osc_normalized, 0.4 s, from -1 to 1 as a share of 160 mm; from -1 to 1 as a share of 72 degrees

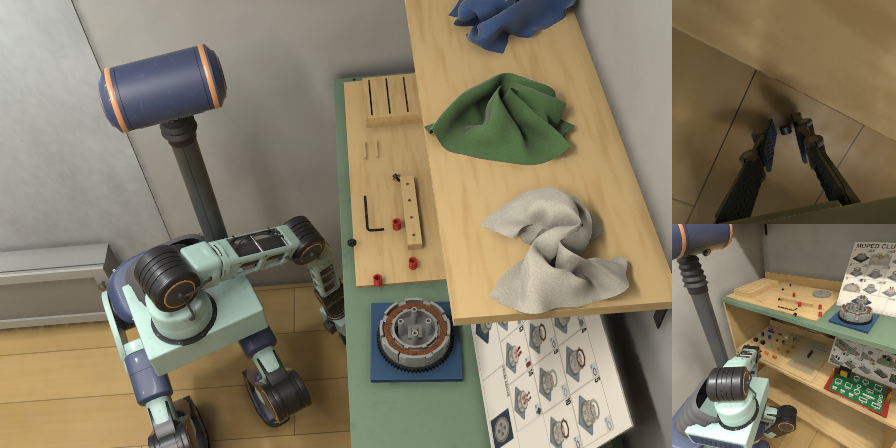R -86 416 24, 5 12 -99, 95 31 8, 25. Base. Camera 1091 17 2109, -60 21 -77, 43 90 -9

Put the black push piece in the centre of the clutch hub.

[-0.006, 0.003, -0.005, 0.002, -0.005, 0.000, 0.85, 0.000, 0.000, 0.000]
